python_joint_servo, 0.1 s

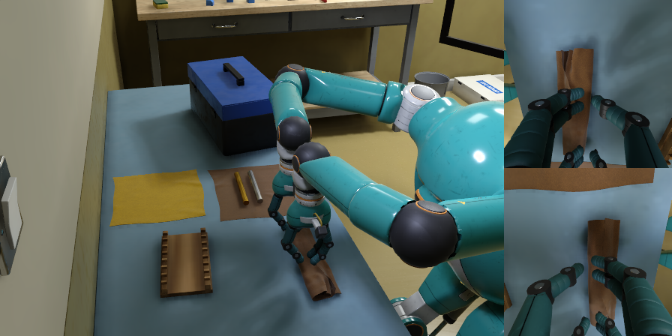R joints 123 52 -76 107 100 -90 -98, 468 -52 62, 0 0 -100, -100 0 0, 10, tips 0 -15 146, 12 13 147, -12 13 147. L joints 130 56 -86 109 -76 83 80, 465 65 61, 0 0 -100, 100 0 0, 10, tips 0 14 145, 12 -13 146, -12 -13 147. Torso joints 336. Base. Camera 736 892 788, -16 -85 -51, -98 19 0
right.servo_j([2.140, 0.913, -1.320, 1.862, 1.742, -1.573, -1.719])
right.gripper.move(0.010)
right.move_thumb(0.000, -0.015, 0.146)
right.move_index(0.012, 0.013, 0.147)
right.move_middle(-0.012, 0.013, 0.147)
left.servo_j([2.265, 0.974, -1.495, 1.903, -1.327, 1.448, 1.401])
left.gripper.move(0.010)
left.move_thumb(0.000, 0.014, 0.145)
left.move_index(0.012, -0.013, 0.146)
left.move_middle(-0.012, -0.013, 0.147)
torso.move(0.336)
base.move(0.000, 0.000, 0.000)

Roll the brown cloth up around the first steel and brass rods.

right.servo_j([2.138, 0.911, -1.321, 1.853, 1.736, -1.572, -1.727])
left.servo_j([2.262, 0.971, -1.497, 1.894, -1.332, 1.447, 1.396])
left.move_thumb(0.000, 0.014, 0.146)
left.move_index(0.012, -0.014, 0.146)
left.move_middle(-0.012, -0.014, 0.147)
